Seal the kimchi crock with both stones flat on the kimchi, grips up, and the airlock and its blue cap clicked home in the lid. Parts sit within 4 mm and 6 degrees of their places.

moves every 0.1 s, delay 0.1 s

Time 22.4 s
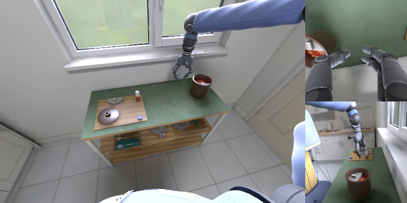C546 R556623432499599511400498507034t500471676i515528678m485528678e629506346

R438504489510496502500e482505512
R437505489508495502500e478506514
R437506489506495502500e472506516
R438506490504495503500e470507516
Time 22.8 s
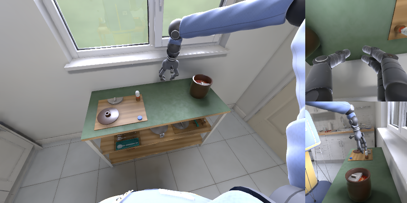C546 R530626428496597523400496500034t500471676i515528678m485528678e621506351

R439506490502495502500e465507517
R439506491500495502500e460508518
R438508491497495501500e455509518
R438508491495495500500e449510518
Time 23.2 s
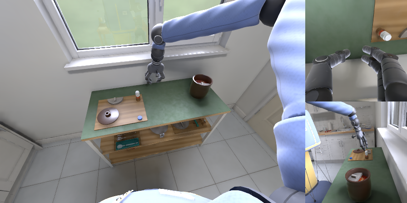C546 R504629425492597525400494493034t500471676i515528678m485528678e605508358

R438508491493496499500e444511517
R438509491491496499500e439512515
R438510491490496498500e435514512
R439511491490496497500e429517510
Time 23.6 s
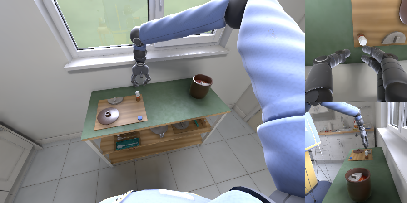C546 R478633421493599513401494487034t500471676i515528678m485528678e581511365

R439512491490496496500e424518506
R440513492490496496500e422518501
R441515492491496496500
R442516492493497497500
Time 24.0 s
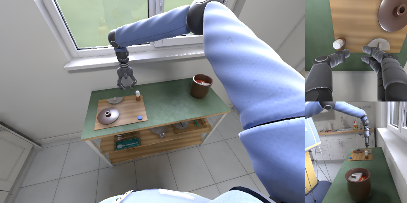C546 R453639417498600497402497482034t500471676i515528678m485528678e550517367

R445518491495498497500
R450521492496498498500
R457523493498498498500
R471521495
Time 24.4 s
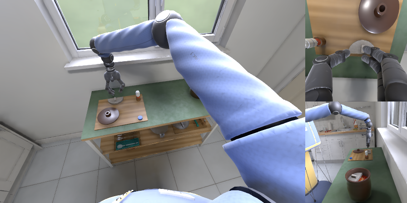C546 R431648414502599488402499479034t500471676i515528678m485528678e519528363

R485517497
R497510499e490508497
hold
hold
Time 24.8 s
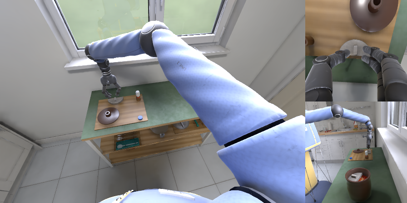C546 R425654413503599488402501478034t500471676i515528678m485528678e508535360

hold
hold
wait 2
R501499499
R502499499
